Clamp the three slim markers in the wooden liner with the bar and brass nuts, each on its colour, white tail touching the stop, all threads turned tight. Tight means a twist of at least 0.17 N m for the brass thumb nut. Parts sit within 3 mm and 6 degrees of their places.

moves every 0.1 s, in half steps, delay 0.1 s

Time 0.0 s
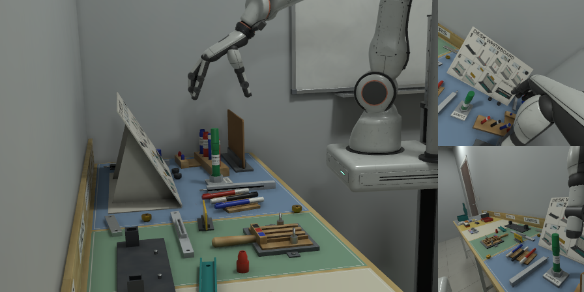C512 R500557707500600500400500496136t521485675i530648677m506649678r482650673l460647646e627468679

hold
Ri499500500m500498500
Ri497500500m500473498r500485502l500497502
Ri494500500m501437479r501441491l502469509
Ri493500499m502424446r502417458l509424494
Rm503447440r503432425l510415454
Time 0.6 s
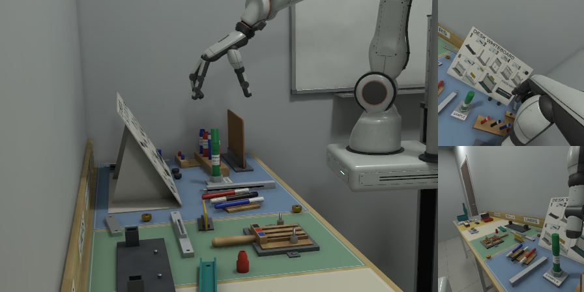C512 R500557707500600500400500496126t521485675i526648677m506615673r482624674l461637651e627468679

Rm502479459r502471436l506448436
Rr501495468l501487452
R500500500m500499491l500501483
Rm500500493r501500497l501500495
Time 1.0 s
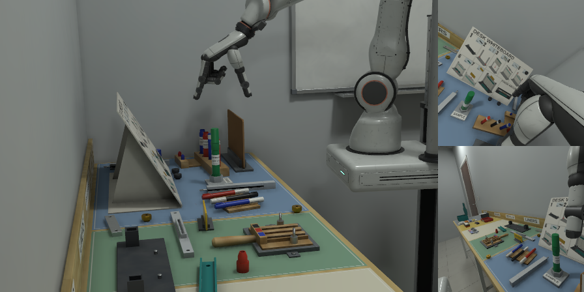C512 R500557707500600500400500496097t521484675i522643678m509562612r485557597l469554593e627468679

Rl501500497 B499504500
Rl501500497 B497513500
Rl501501498 B494525500
Rl501501498 B491537500
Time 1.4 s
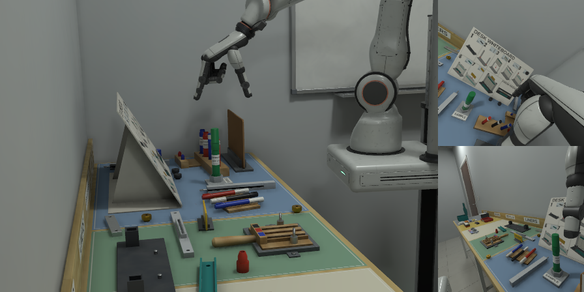C512 R501558705501600499400501496097t521484675i522643678m509562605r486557594l470554587e628468677

B489546500
Rl500501499 B487554500
B487558500
B486560501
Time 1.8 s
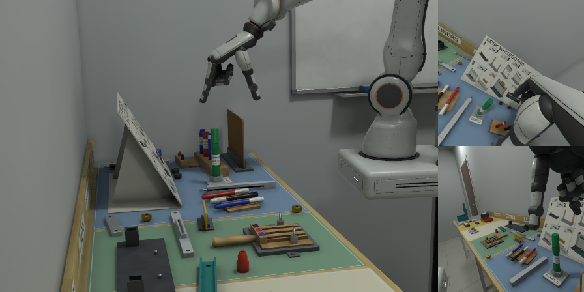C512 R507557686501600499400500496097t521484675i522643678m509562605r486557594l470555585e633468658

B486559501
B487555500
B489549500
B491540500
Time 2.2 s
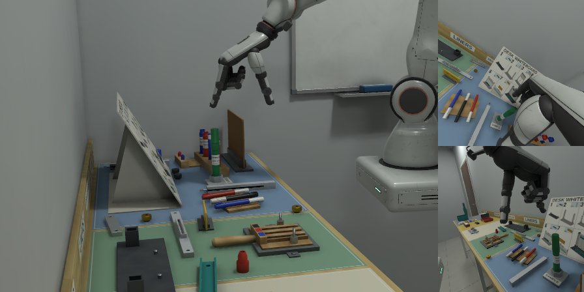C512 R514557659500600500400500496097t521484675i522643678m509562605r486557594l470556585e641468632

B493530500
B495519500
hold
hold
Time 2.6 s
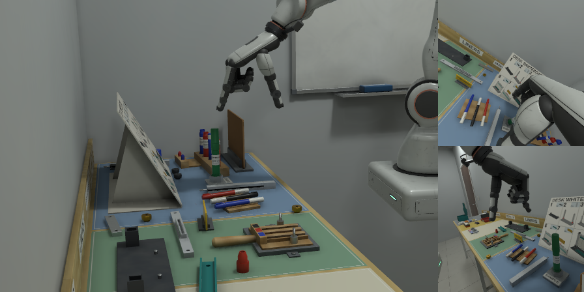C512 R518557645500600500400500496097t521484675i522643678m509562605r486557594l470556585e645468618

hold
hold
hold
hold
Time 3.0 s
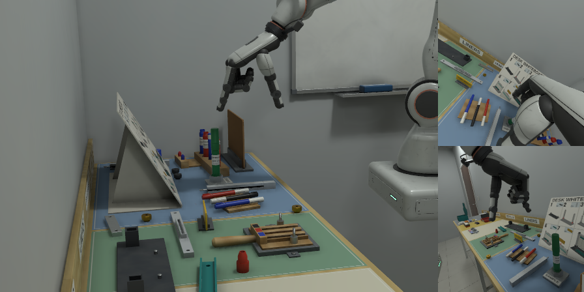C512 R518557646500600500400500496097t521484675i522643678m509562605r486557594l470556585e645468618

hold
hold
R500508500e500508500
R500520500e500522500
R502534501e500536500
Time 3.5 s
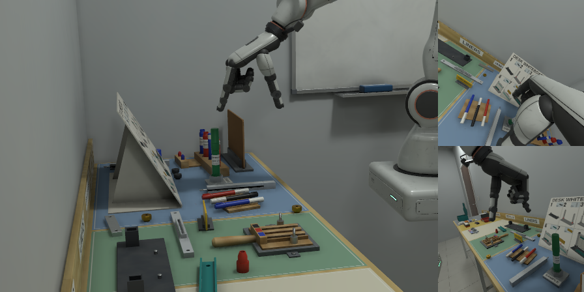C512 R518558645500600500400500496097t521484675i522643678m509562605r486557594l470556585e645468618

R502544501e500540500
R500550500e497540501
R500548500e497540501
R502540501e500540500
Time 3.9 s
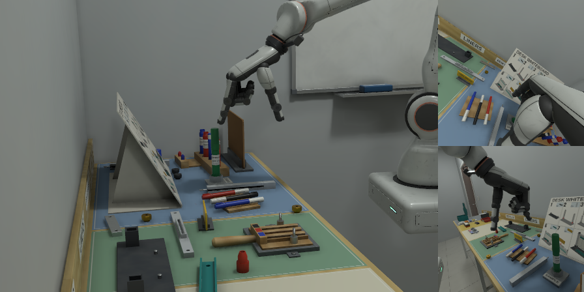C512 R518568645501600500400501496097t521484675i522643678m509562605r486557594l470556585e645477618

R502538501e501540498
R500536500e500540500
R500538500e500540500
R500540500e500540500
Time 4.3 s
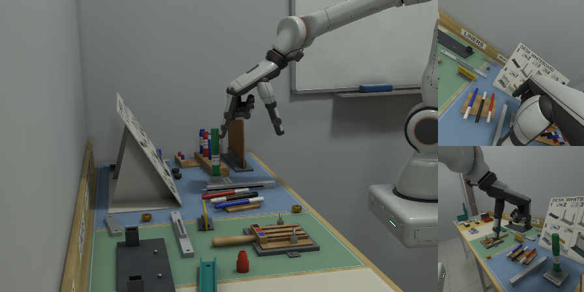C512 R518577645500600500400500496097t521484675i522643678m509562605r486557594l470556585e645485618

R502538501e500540500
R502538501e500540500
R502536501e500540500
R500532500e503540499
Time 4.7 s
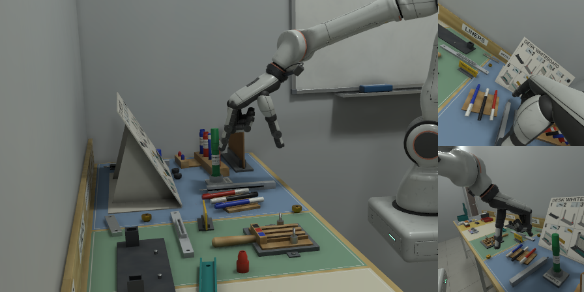C512 R518586645500600500400500496097t521484675i522643678m509562605r486557594l470556585e645494618

R500522500e503538499
hold
hold
hold
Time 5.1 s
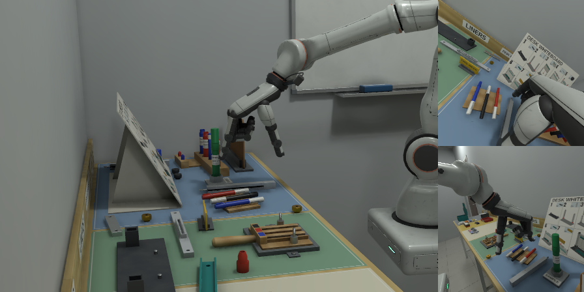C512 R518591645500600500400500496097t521484675i522643678m509562605r486557594l470556585e645502618

hold
hold
R497502496501494498500t500503501i500499500
R495502493503488499500t500508501i500493500
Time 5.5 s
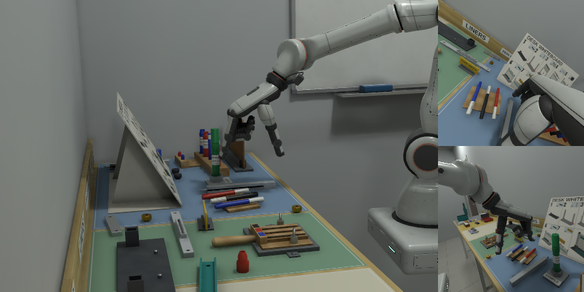C512 R518591645500600500400500496097t521484675i522643678m509562605r486557594l470556585e645501618

R489502486505478498500t500511501i500492499
R486502479508468497500t500512500i500492499
R481506472511456497500t500512500i500491499
R477508466513448498500t500513500i500488500
